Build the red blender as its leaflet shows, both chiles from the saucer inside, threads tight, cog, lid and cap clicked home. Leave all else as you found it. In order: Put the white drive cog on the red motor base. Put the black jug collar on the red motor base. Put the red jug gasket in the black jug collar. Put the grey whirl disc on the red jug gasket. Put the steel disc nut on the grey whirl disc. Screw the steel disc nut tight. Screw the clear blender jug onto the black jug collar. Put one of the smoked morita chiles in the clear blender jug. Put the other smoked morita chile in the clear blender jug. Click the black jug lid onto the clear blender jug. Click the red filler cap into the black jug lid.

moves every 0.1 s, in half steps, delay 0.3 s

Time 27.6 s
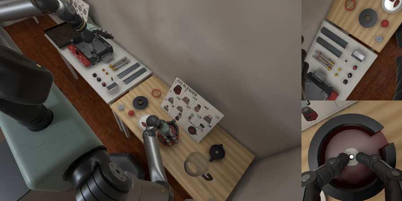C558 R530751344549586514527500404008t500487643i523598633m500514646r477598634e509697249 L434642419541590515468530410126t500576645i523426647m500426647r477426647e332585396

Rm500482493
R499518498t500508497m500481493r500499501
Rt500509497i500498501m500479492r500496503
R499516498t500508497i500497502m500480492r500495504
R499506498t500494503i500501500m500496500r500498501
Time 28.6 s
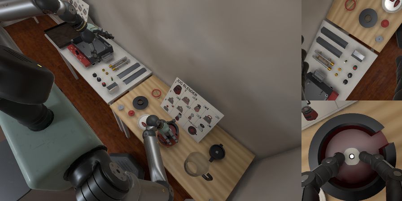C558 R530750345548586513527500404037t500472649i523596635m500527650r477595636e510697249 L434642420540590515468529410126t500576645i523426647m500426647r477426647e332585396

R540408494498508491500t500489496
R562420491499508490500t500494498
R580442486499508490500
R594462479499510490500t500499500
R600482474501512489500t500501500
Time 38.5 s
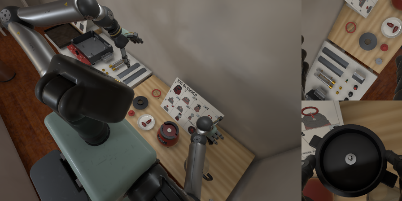C558 R585724333543588523555495417096t500440645i523577645m500554647r477578645e539702238 L475642409541590515468530410126t500576645i523426647m500426647r477426647e372585387

R410514531510464499500
R407516531510464499500
R407516528511466498500
R403520526513466497500e472502474
R403522526514468495500e496498471
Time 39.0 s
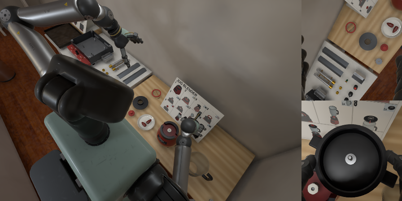C558 R561728343532585541580499440096t500440645i523577645m500554647r477578645e526706235 L475642409541590515468530410126t500576645i523426647m500426647r477426647e372585387

R412522521513474497500e516494478
R421524516510480496500e522494486
R438524511509484498500e521494490
R456520507507490499500e512496495
R476512500504494499500e503498497
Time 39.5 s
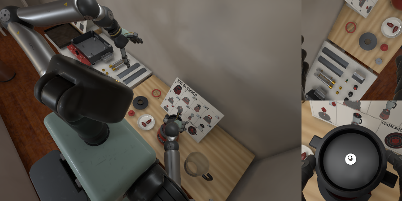C558 R538733351522580556593500463096t500440645i523577645m500554647r477578645e522706229 L475642409541590515468530410126t500576645i523426647m500426647r477426647e372585387

hold
hold
hold
R504488480
R510482462
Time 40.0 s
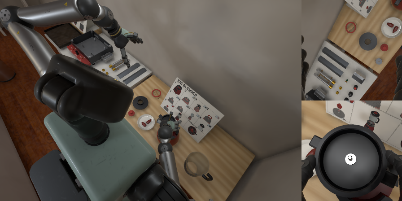C558 R528738353519576562596500471096t500440645i523577645m500554647r477578645e526705228 L475642409541590515468530410126t500576645i523426647m500426647r477426647e372585387

R513490454
R511504458500502500500
R509514471
R505518488
R502514496
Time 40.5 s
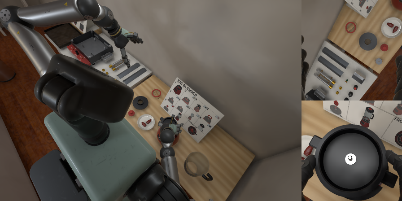C558 R530736346519576562596500471096t500440645i523577645m500554647r477578645e525704221 L475642409541590515468530410126t500576645i523426647m500426647r477426647e372585387

hold
hold
hold
hold
R502502496
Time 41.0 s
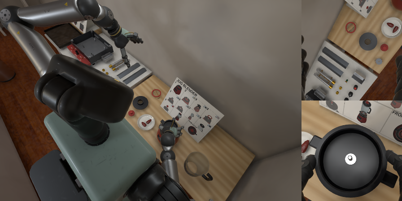C558 R531740344519576561595500470096t500440645i523577645m500554647r477578645e525703218 L475642409541590515468529410126t500576645i523426647m500426647r477426647e372585387

R502506496
R500508497
R499508496
R499508496
R500508497
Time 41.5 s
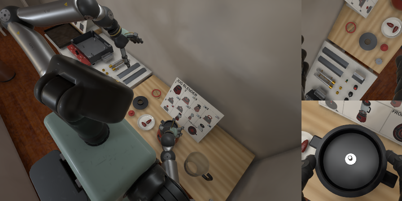C558 R531741344519576561595500470096t500440645i523577645m500554647r477578645e524703217 L475642409541590515468530410126t500576645i523426647m500426647r477426647e372585387

R500506497
R500508497
R500510497e507498502
R499508498
R500506497
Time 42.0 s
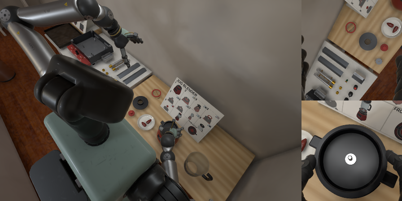C558 R531743343519576562595500470096t500440645i523577645m500554647r477578645e524703217 L475642409541590515468530410126t500576645i523426647m500426647r477426647e372585387

R497508497
R499510496
R499508496
R500508497
R500510497
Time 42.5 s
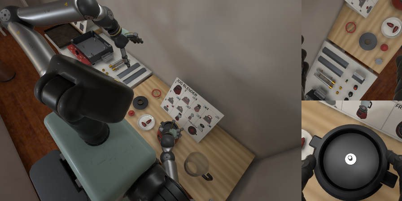C558 R531746344519576561595500470096t500440645i523577645m500554647r477578645e525703217 L475642409541590515468530410126t500576645i523426647m500426647r477426647e372585387

hold
R500498497
hold
hold
hold
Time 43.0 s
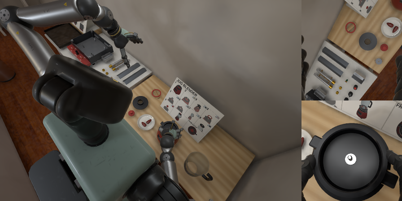C558 R531747344520576562595499470096t500440645i523577645m500554647r477578645e525703217 L474642409541590515468530410126t500576645i523426647m500426647r477426647e372585387

hold
hold
Li500498499r500498499
Li500491496r500491496
Li500483491r500483491
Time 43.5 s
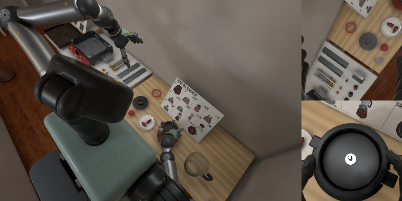C558 R531747344520576561595499470096t500440645i523577645m500554647r477578645e525703217 L475642409541590515468530410126t500576645i523426647m500426647r477426647e372585387

Li500481489r500481489
Li500481487r500481487
Li500486490r500486490
Li500492494r500492494
hold
hold
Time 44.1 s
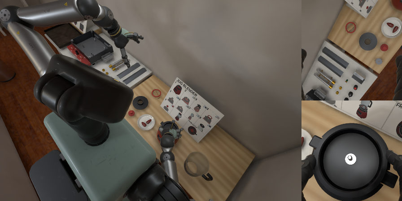C558 R531747344520576561595499470096t500440645i523577645m500554647r477578645e525703217 L475642409541590515468530410126t500576645i523405635m500426647r477405635e372585387

Rt500517501m500476499 L487480498t500496500m500504500
R500498497t500501500m500500501 L474472504t500493500m500507500e483500483
R500496497t500499500m500501500 L464512513496496498500t500491500m500509500e472526490
L463564522493494498500t500490500m500510500e470552502
R499496498t500499500 L478596527492494497500t500496501m500504501e479564513
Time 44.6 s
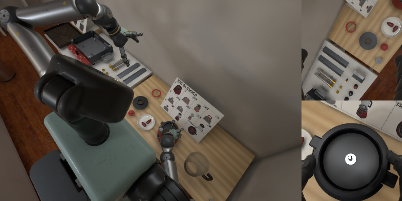C558 R531747344520576561595499470097t500440645i523577645m500555647r477578645e525703217 L473640410541590515468530410126t500573645i523397629m500429647r477397629e372585386

R502492499m500500501 L492604528492494497500t500490502i500503502m500518502r500503502e490558516
R506472495t500495501i500502499m500504500r500502499 L501606526490492498500t500502499i500501500m500501499r500501500e499552520
R516452488500502500500t500490501i500512494m500511500r500513493 L508604525490490498500t500499499i500499499m500500499r500499499
R539450474500508500500t500491500i500517491r500514492 L517600522492492497500t500500498
R561454460500514500500t500496500i500514492r500514492 L521602524490492495500t500496500i500499500m500508500r500499500
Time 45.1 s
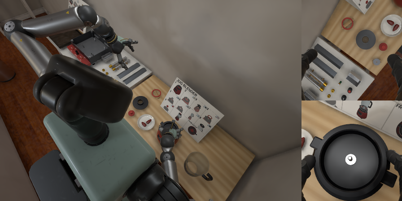C558 R531745344519577561595500470102t500437645i523577645m500557647r477578645e524703217 L467660417543590510473523407099t500562647i523399631m500445648r477399631e366598387

R574462451498518501500t500500499i500513491r500513491e482492470 L524602524490492495500t500485501i500506505m500524500r500506505
R580472446500522500500t500502500i500509493r500510492 L527600525492490497500t500499500i500501500m500497500r500501500
R582478445502524499500i500507494 L532600525492490497500i500498498m500489499r500498498
R580482443502524499500r500503497 L534598524493492495500i500496497r500496497
R582484439503526497500r500504496 L535600522493492495500i500496496r500496496
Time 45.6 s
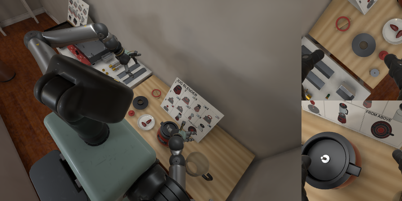C558 R546733335526577558591500459120t500430645i523598634m500568647r477598634e523702212 L472688424545589505481515403082t500556646i523401633m500456648r477401633e370615395

R578486437505524496500i500503497r500504496e500484463 L537594524493492495500i500496497r500496497
R577486436506524495500i500503497 L541594523493492495500
R574488438508522493500 L544594523496492495500
R568492444506518495500i500503497 L544594523496492495500
R557494450506514495500 L545594524496492495500
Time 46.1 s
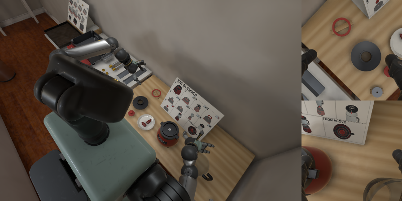C558 R568729319540575553580500440119t500430645i523600631m500568647r477599633e518698203 L482716431548588501489507401101t500560645i523398630m500441647r477398630e380643399

R547498459505510496500r500504496e503484476 L548592525496492495500
R533504468503508497500e505486482 L549592523497494497500
R518504481 L549590523499494496500
L549588523499494496500
R500498497r500504496 L545578522499494496500
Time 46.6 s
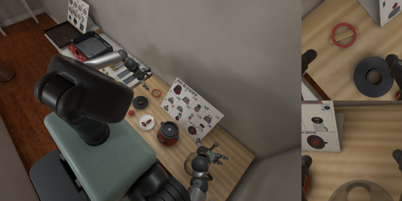C558 R583728306550570551571500430119t500430645i523600631m500568647r477598633e518693194 L495742437551586499495502400102t500560645i523397629m500441646r477397629e395663398

L540568518
L530556513502496499500
Rr500506494 L524540509
L511522504502498499500
Rr500504496
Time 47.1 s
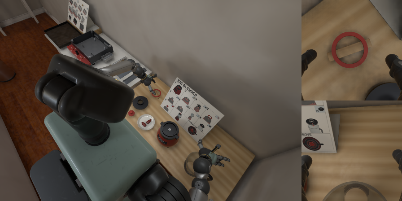C558 R585729304551570550570500429119t500430645i523600631m500568647r477598633e518692192 L507765443553584499499500400102t500560645i523397629m500441646r477397629e416675396

Rr500504496
hold
Rr500504496
hold
hold
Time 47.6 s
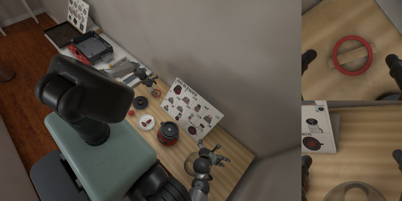C558 R585728304551570550570500429119t500430645i523600631m500568647r477598633e518692192 L509769444554584500500500400102t500560645i523397629m500441646r477397629e423676395

R499500498 L500496497
Rr500504496
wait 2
L502522496
Rr500504496 L503544495
L505554493
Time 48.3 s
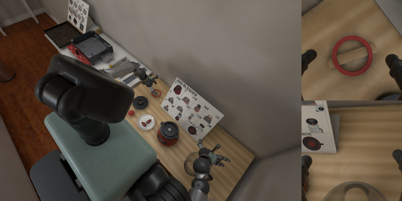C558 R585729304551570550570500429119t500430645i523600631m500568647r477598633e518692192 L509769444554584500500500400102t500560645i523397629m500441646r477397629e423676395

L503550497500500500500
L502542496
Rr500504496 L499530496
L497514497
hold
